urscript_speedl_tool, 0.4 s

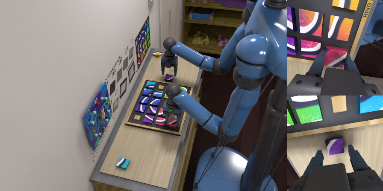R 91 1240 1428, 0 100 0, -96 0 27, 67. L 84 1240 1036, 0 100 0, 96 0 -30, 50. Base. Camera 1299, -4 71 71, 100 6 0

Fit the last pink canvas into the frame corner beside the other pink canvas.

speedl(in_tool([-0.001, 0.001, 0.058, 0.00, 0.00, 0.00]), a=5) # right
rq_move(72) # right
speedl(in_tool([0.001, -0.001, 0.039, 0.00, 0.00, 0.00]), a=5) # left
rq_move(134) # left
set_base([0.000, 0.000, 0.000])
